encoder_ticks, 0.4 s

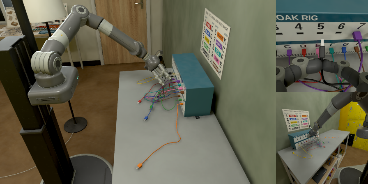R joints -74 65 -55 101 64 8 84, 717 272 159, 72 -14 -68, -13 -99 7, 0, tips 0 -12 159, 30 113 166, 0 9 161, -30 114 166. Torso joints 890. Base. Camera 510 -1015 893, 0 83 -55, 100 -4 -5
1204,2792,1421,3192,2781,2138,2998,0,0,-12,159,30,113,166,0,9,161,-30,114,166,890,0,0,2048

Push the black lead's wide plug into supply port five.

1220,2778,1445,3192,2788,2113,2987,0,0,-3,153,30,107,170,0,-4,153,-30,113,167,890,0,0,2048
